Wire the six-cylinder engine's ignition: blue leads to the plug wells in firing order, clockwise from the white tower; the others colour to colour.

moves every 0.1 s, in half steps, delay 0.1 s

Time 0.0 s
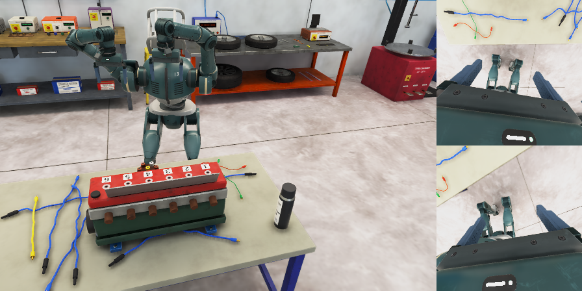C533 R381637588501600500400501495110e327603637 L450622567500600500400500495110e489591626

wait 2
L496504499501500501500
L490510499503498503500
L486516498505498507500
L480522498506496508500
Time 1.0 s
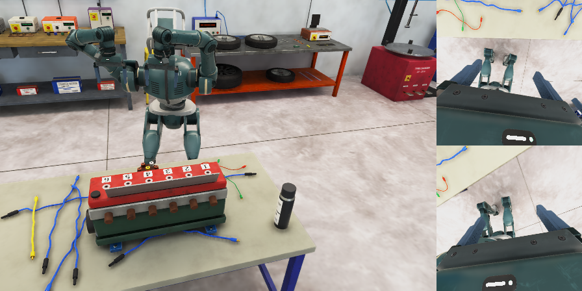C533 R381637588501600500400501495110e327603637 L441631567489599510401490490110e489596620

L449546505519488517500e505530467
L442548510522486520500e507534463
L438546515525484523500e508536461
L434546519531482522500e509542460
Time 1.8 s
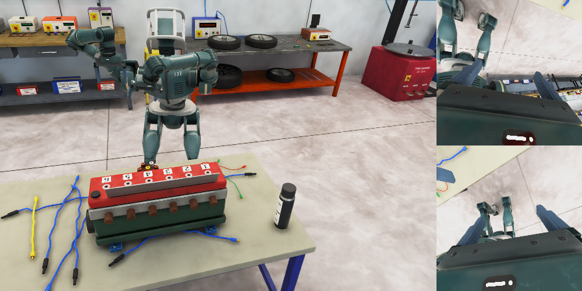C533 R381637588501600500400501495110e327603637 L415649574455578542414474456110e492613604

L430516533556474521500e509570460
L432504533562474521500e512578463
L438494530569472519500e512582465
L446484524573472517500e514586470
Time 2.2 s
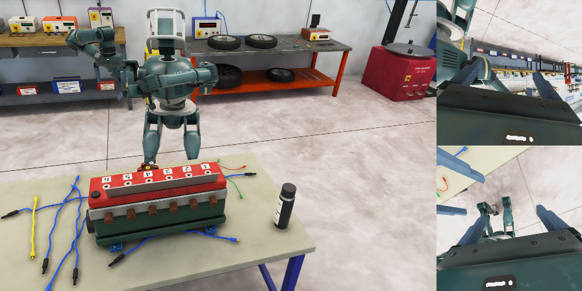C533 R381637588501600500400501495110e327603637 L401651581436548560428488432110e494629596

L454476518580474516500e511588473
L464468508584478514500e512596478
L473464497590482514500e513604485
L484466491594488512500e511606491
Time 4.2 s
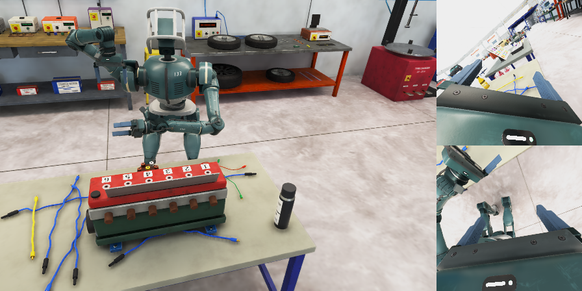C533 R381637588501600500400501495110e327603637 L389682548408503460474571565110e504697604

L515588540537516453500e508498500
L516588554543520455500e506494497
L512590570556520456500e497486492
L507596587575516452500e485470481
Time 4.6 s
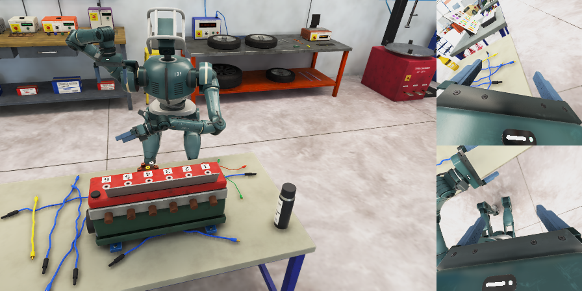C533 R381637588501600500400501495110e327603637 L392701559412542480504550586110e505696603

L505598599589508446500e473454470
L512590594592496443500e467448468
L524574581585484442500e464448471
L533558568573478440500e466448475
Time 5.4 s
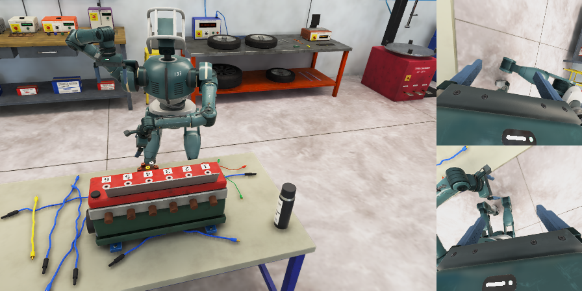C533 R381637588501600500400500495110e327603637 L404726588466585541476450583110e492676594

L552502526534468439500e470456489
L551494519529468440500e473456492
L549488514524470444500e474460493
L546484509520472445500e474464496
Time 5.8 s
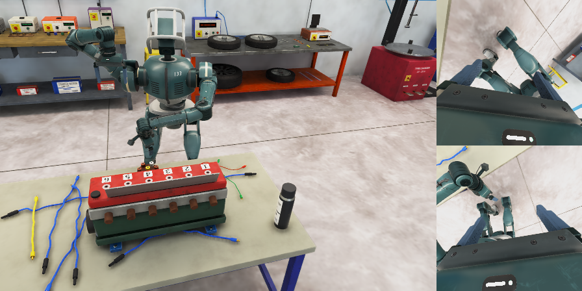C533 R381637588501600500400500495110e327603637 L415725592492584554437453562110e487667592

L540480506516474450500e477466498
L536478505512476454500e482468500
L533478503511478458500e482470500
L530478500508480461500e486478501
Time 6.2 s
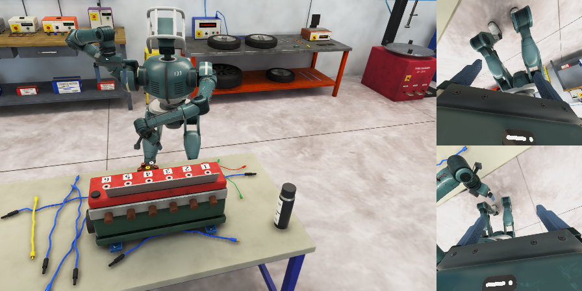C533 R381637588500600500400500495110e327603637 L423721593509578562415474545110e483661592

L523476499505482467500e484480499
L520478499504484471500e489480501
L517482499503486476500e490482499
L514484499502488480500e492484500
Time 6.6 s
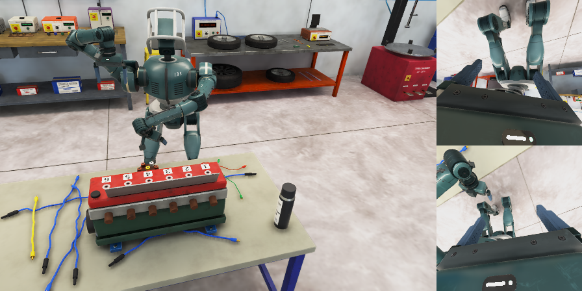C533 R381636588501600500400501495110e327603637 L427716593517573566406492534110e481656592

L508488500502492486500
L507492498502494489500
L503496500
L503498500
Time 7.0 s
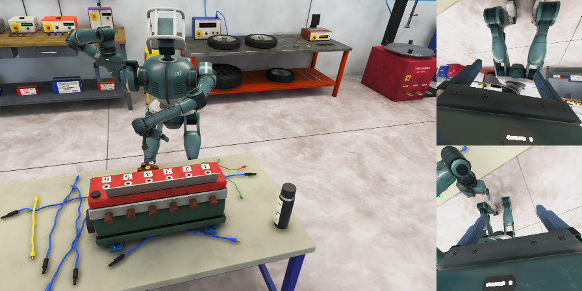C533 R381637588501600500400500495110e327603637 L428714593520571568404500529110e480655592

hold
L500500500499500499500
hold
L500500500500500500500
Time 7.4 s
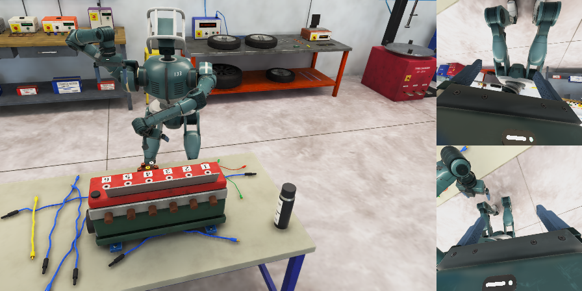C533 R381637588501600500400501495110e327603637 L428714593521571567404500529110e480655592

R503500500501500499500
R510504501503502494500
R521506503504504487500
R534510504506504481500
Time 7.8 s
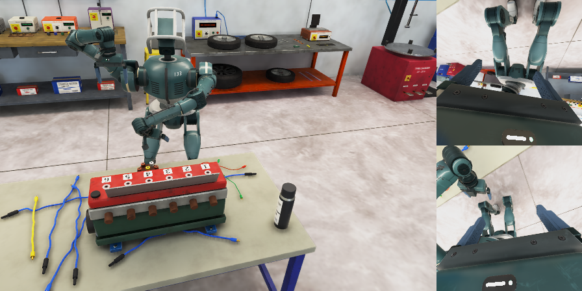C533 R383637588505600501400505496110e327603637 L429714593521571568404500529110e480655592

R547510507510506474500
R559510510515510465500e492512490
R570504512519516458500e491514492
R580498513523520453500e489520488
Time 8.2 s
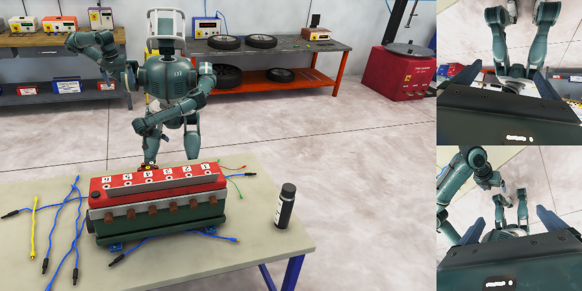C533 R395639590528595509404528505110e326606634 L429714593521571568404500529110e480655592

R587486514528524448500e488524484
R588472512535528443500e485528484
R587458508544534440500e484530482
R585442498552540436500e484534482
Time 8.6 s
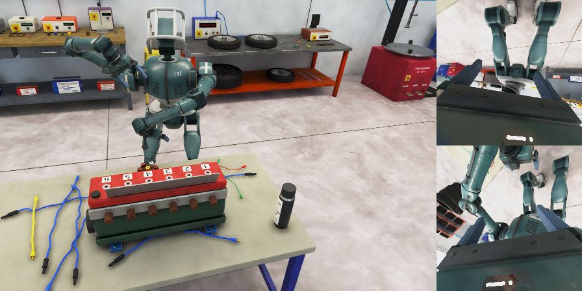C533 R413634592565573520425558533110e323611631 L429714593520571568404500529110e480655592

R577428486562544434500e482536484
R562418470572548435500
R543412447582550436500
R522414425592552437500
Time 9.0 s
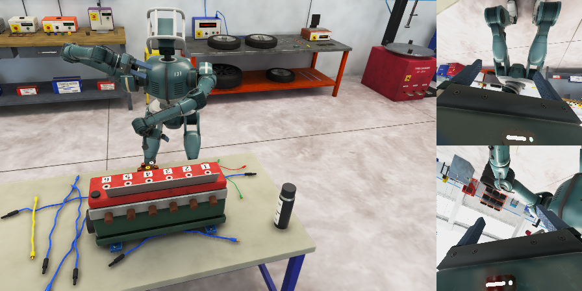C533 R426618586595525516472554580110e320619628 L429714593520571568404500529110e480655592

R501426401602552438500
R478446381610552440500e480542493
R458476365616552443500
R442512361619548448500
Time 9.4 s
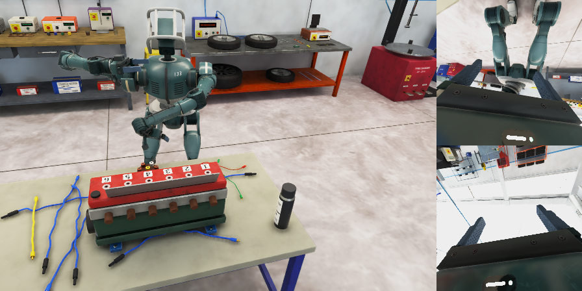C533 R422607563596482480517484597110e316627626 L429714593520571568404500529110e480655592

R428546365619546451500
R421574378617544454500
R421598399614540457500
R425616422609536463500e485528511
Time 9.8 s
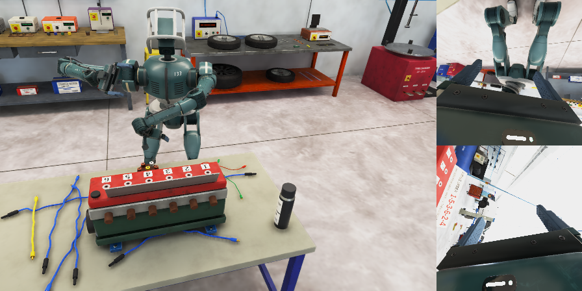C533 R406621538577487437521413544110e312636626 L429714593520571568404500529110e480655592

R432630447603534469500
R439640475601528475500
R443644497599526479500
R454644521596520487500
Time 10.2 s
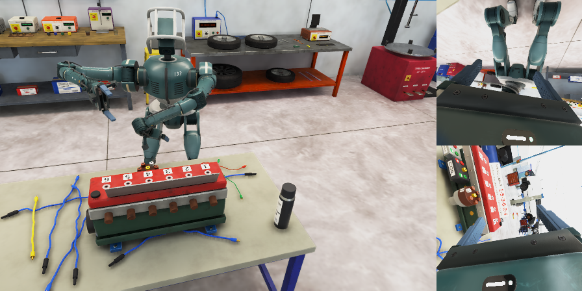C533 R393649532562524425502404471110e309641629 L429714593520571568404500529110e480655592

R464640543589514494500
R471624560582508499500
R477604571575502500500
R484584577568498499500
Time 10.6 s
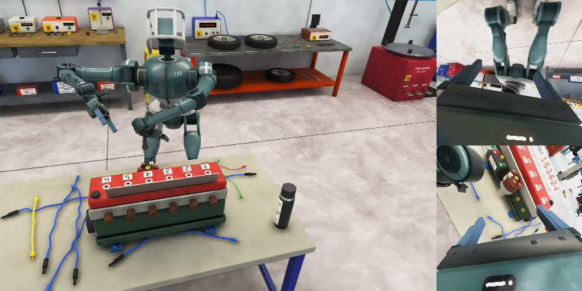C533 R387675543559561447495437422110e308644631 L429714593520571568404500529110e480655592

R489568581559494500500
R490552580554492500500
R493538574548490497500
R495526565541490496500
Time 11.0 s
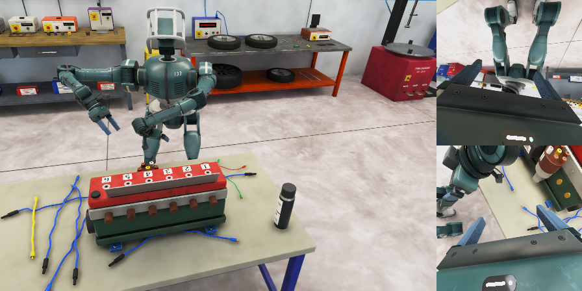C533 R385686559563575477498472404110e307647633 L429714593520571568404500529110e480655592

R497518557532490497500
R500510545527492497500
R499506534518494498500
R498504523513496498500
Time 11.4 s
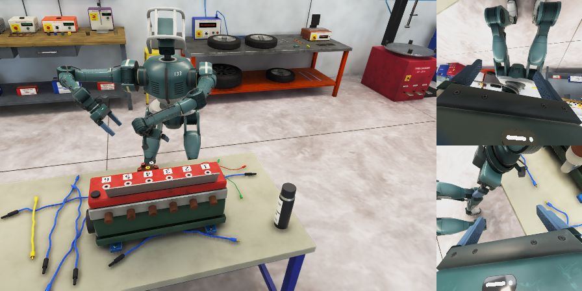C533 R385689569565576496503492400110e306648633 L429714593520571568404500529110e480655592

hold
hold
hold
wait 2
B501498501
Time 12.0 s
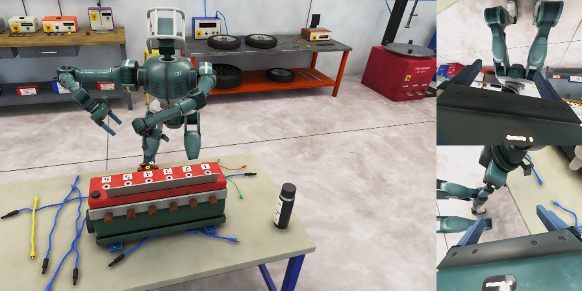C533 R385689571566575498504494400110e306648633 L429714593520571568404500529110e480655592

B504495502
B507491503
B510487505
B513483507
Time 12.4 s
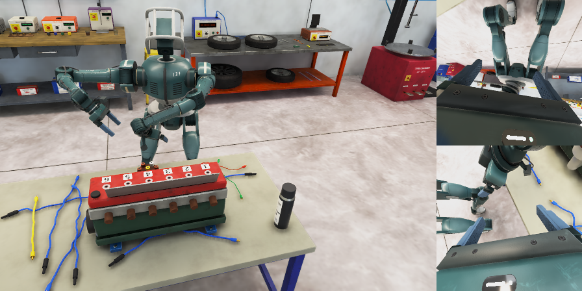C533 R382689568566575499505494400110e303648630 L426714590520571568404500528110e477655590

B516480508
B518477509
B520474510
B522471511
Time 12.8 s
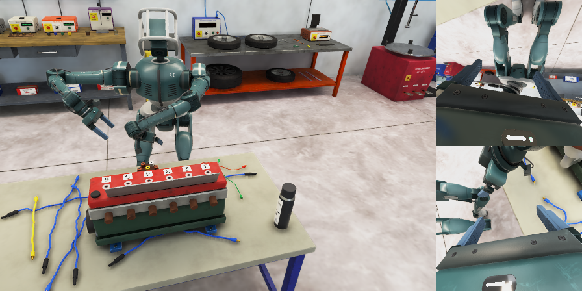C533 R376689559566575501508494400110e296648619 L420714582518571568403500526110e471655583

B524469512
B526467513
B528465514
B530462515
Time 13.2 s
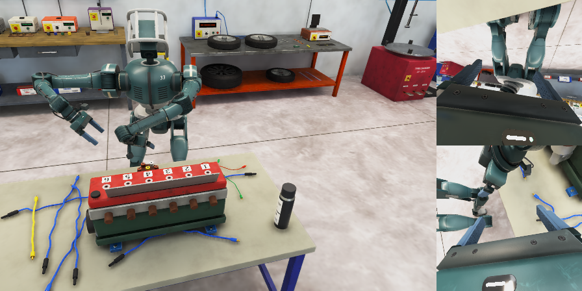C533 R368689545566575503511494401110e285648602 L410714571516571569402500522110e461655573

B531461515
B531460515
B531460516
B531460516
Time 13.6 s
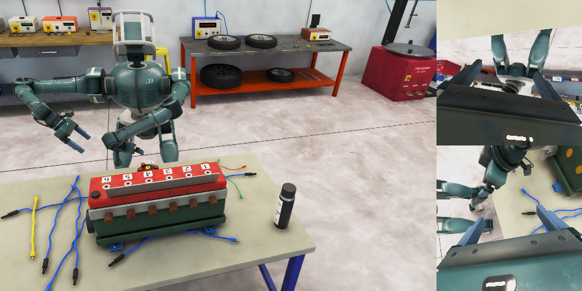C533 R358689529566575506516494401110e273648582 L399714556512571570402500518110e450655561

B532460516
B532460516
B531461516
B529462515
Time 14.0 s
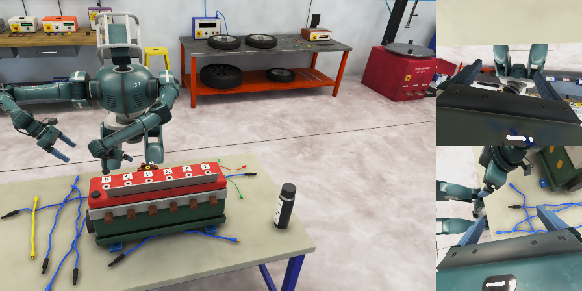C533 R349689511565575509520494402110e262648561 L389714540509571570401500513110e440655548

B528464514
B527466513
B526468512
B523470512
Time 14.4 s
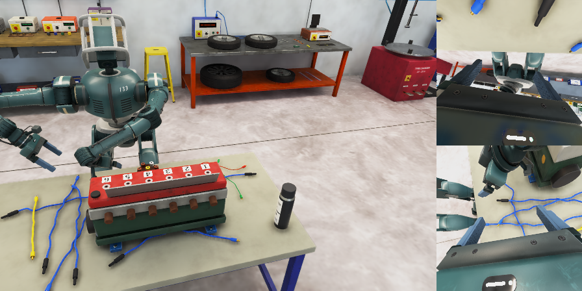C533 R342689496565575512524494403110e252648542 L381714527507571570400500509110e431655536

B521473511
B519476510
B516479508
B513482507
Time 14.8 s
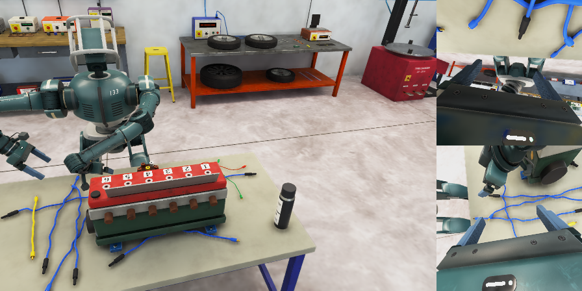C533 R337690485564575513527494404110e246648528 L375714517504571571400500506110e425655528

B511486505
B509490504
L500500500 B505493503
hold
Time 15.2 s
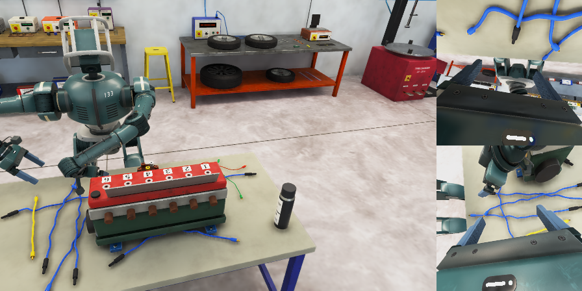C533 R335690480564575514528494404110e244648522 L373714512504571571400500505110e422655524

hold
hold
hold
hold
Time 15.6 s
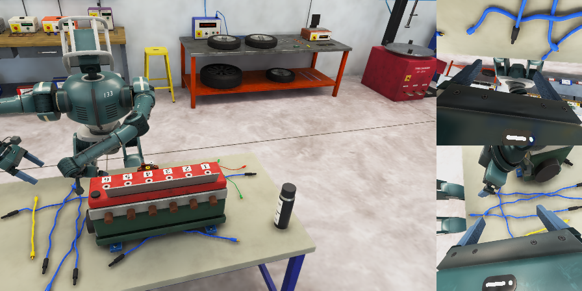C533 R335689480564575514528494404110e244648522 L372714512504571571400500505110e422655524

R499500501500502500460 L503522497500502500460
R500500503500504500460 L506542497500504500460
R500500503500504500460 L504550498500504500460
R500500503500502500460 L501542499500502500460
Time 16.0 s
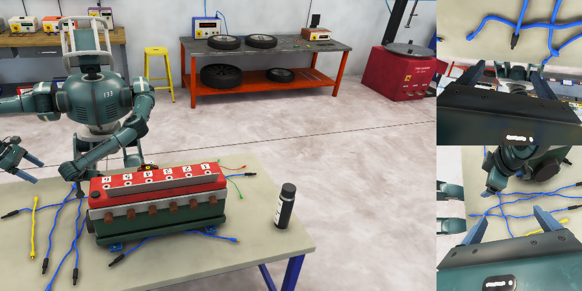C533 R335689480565575513526494404090e243648523 L373721512505571571400500507088e421659524

R499500501500500500460 L500526500500502500460
R500500500500500500465 L500512500500500500466
hold
R500500500
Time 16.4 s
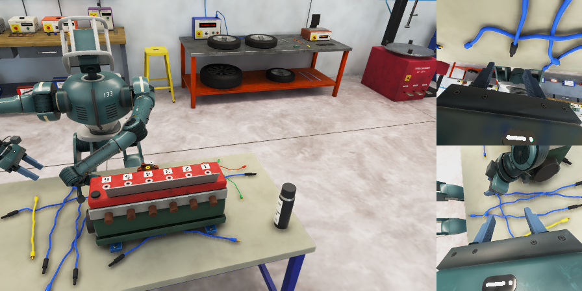C533 R335689480565575513526494404054e243648523 L373724512505571571400500507052e420662524

hold
hold
L499514504496496499482
L497528506493492499500
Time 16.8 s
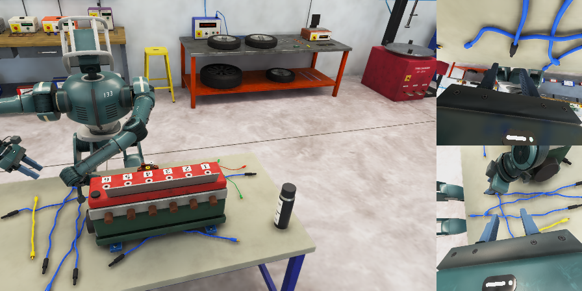C533 R335689481565575513526494404046e243648523 L373725512505571570400500506037e421662524

L499542507493492502500
L500546506493494502500e511512502
L499542504
L499532501499498499500
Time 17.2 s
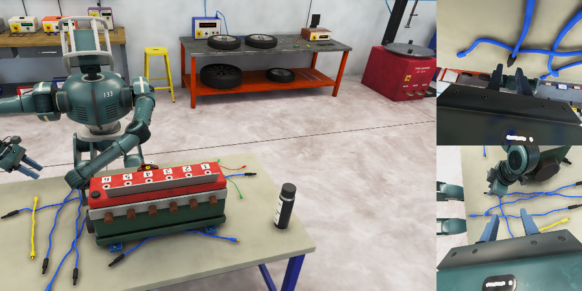C533 R335689481565575513526494404046e243649523 L373734513501574567400500502027e423665524

L500522500
L500514500
L500506500
hold
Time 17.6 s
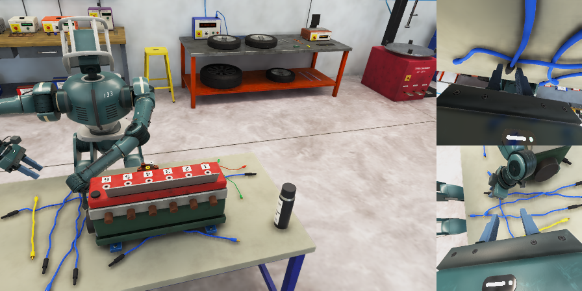C533 R335689480565575513526494404046e243649523 L373737513501574567400500501027e422667524

hold
L500500500500500500472
hold
hold
hold
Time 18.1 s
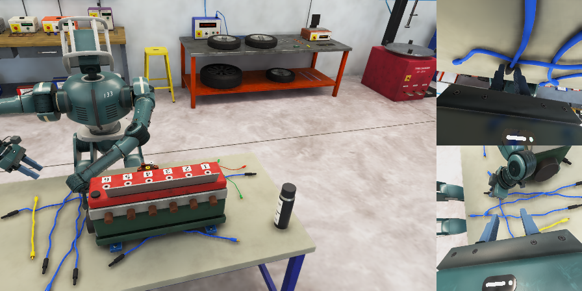C533 R335689481565575513526494404046e243649523 L373737513501574567400500501014e422667524

hold
hold
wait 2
L500478500
L496454502497500500500
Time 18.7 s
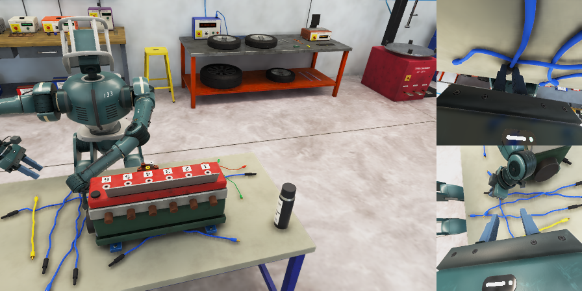C533 R335689480565575513526494404046e243649523 L373736513501574567400500501013e422666524

L481434510486498501500
Re500498500 L464426522476496500500e528424501
L452420529467494500500e523410504
L445418531465492500500e512408508
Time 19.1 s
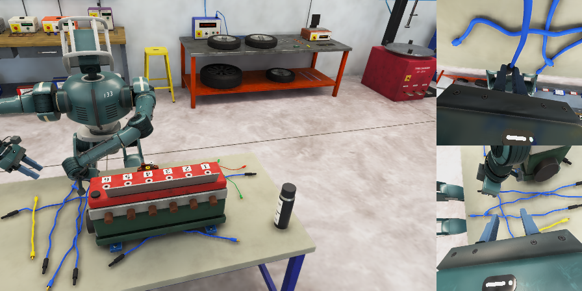C533 R335689480565575513526494404046e243648523 L366721517500584555400500499013e427652524

L444418533463492499500
L446418533462496498500
L455410526462502498500
L466402517463508499500e485406529
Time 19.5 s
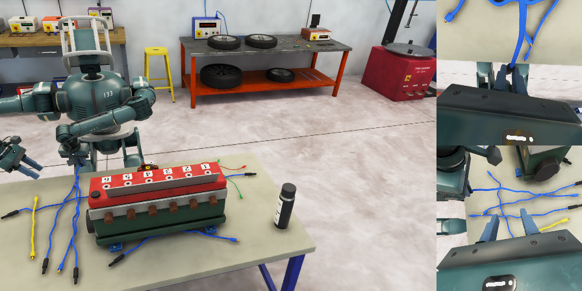C533 R335689481565575513526494404046e243648523 L356703523499596530400500496013e426633528

L485396508467516500500e495414533
L503394500475526501500e507430534
L523400486483532501500e523452529
L536408478489536501500e531468525
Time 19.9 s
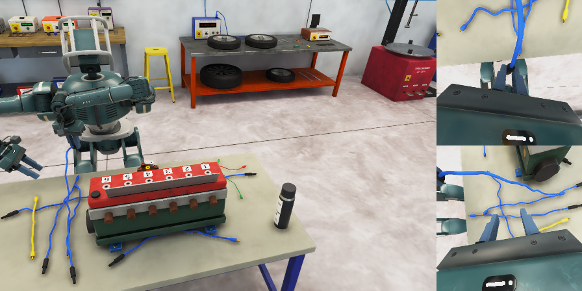C533 R335689481565575513526494404046e243648523 L355682523501599511401500513013e427618534

L543412477492538500500e537478522
L547414481490540502500e540480525
L552414485489538503500e548478530
L555412493485534505500
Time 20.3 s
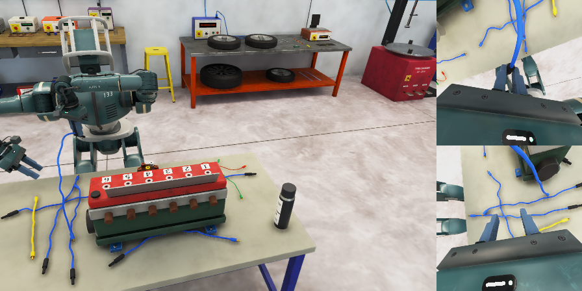C533 R335689481565575513526494404046e243648523 L365664519501600503408500539013e436614540

L553414507478528510500
L552422520474522514500
L545434525477516514500
L537446522481510512500
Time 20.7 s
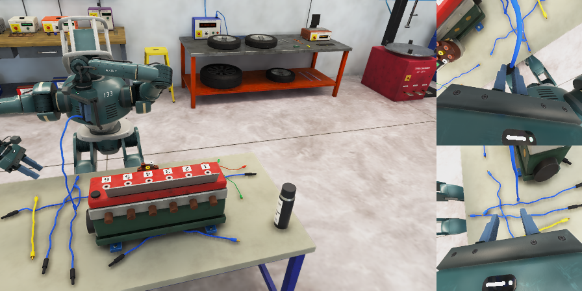C533 R335689481565575513526494404046e243648523 L376647522491599487416500554013e450611549

L525460517483506509500
L518472513489506506500
L510486507494504503500
L504494501
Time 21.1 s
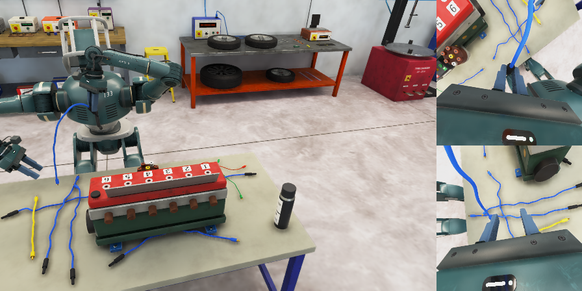C533 R335689481565575513526494404046e243648523 L380641525486597479418500558013e457611554

hold
hold
L499500501499500501500
hold
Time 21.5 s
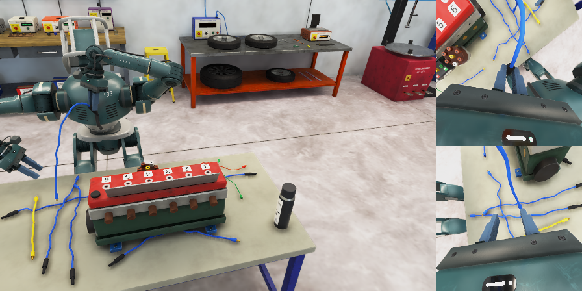C533 R335689480565575513526494404046e243648523 L380641525485597479418500558013e457611554

L500500500
hold
hold
hold
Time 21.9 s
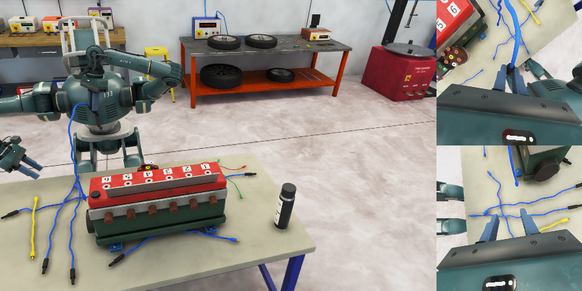C533 R335689481565575513526494404046e243648523 L380641525485597479418500558013e457611554

hold
hold
hold
hold
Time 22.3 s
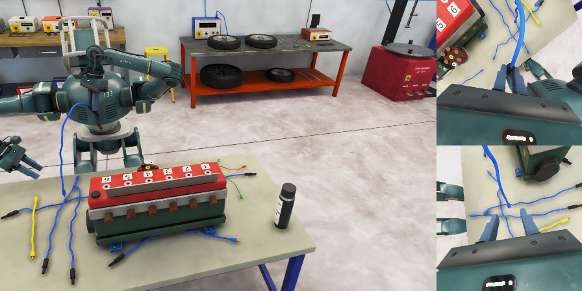C533 R335689481565575513526494404046e243648523 L380641525485597479418500558013e457611554

hold
hold
hold
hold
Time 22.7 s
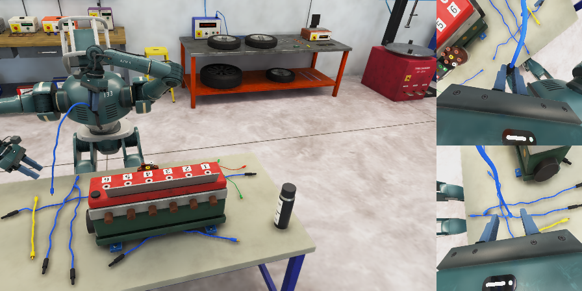C533 R335689481565575513526494404046e243648523 L380641525485597479418500558013e457611554

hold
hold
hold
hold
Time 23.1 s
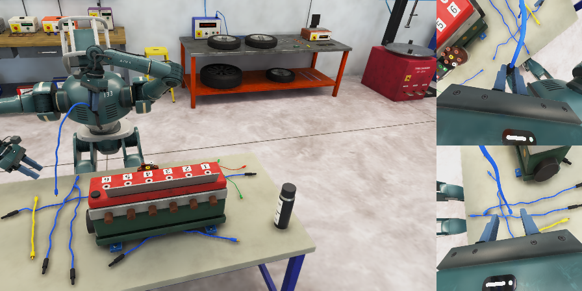C533 R335689481565575513526494404046e243648523 L380641525485597479418500558013e457611554

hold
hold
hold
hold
